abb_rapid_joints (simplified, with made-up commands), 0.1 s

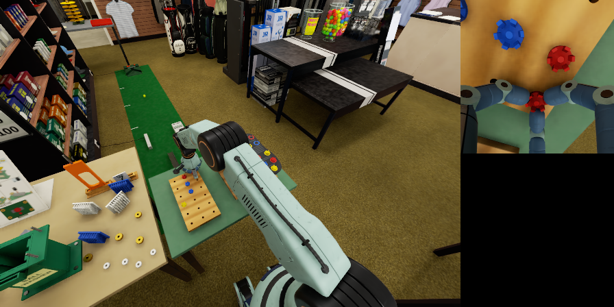R joints -17 63 60 -3 50 13, 599 190 16, -1 0 -100, 100 9 -1, 18, tips 0 -18 132, 15 8 132, -14 8 131. Torso joints 285. Base. Camera 45 184 773, 62 -22 -76, -34 -94 0
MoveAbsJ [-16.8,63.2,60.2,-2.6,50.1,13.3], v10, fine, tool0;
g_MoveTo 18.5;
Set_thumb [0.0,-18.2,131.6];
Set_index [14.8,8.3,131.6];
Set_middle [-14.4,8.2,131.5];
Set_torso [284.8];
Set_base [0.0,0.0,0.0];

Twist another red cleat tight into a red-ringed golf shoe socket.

MoveAbsJ [-16.8,62.2,60.8,-2.6,50.6,12.5], v40, fine, tool0;
g_MoveTo 3.5;
Set_thumb [0.0,-11.7,128.3];
Set_index [5.2,3.1,125.8];
Set_middle [-5.6,3.3,125.8];
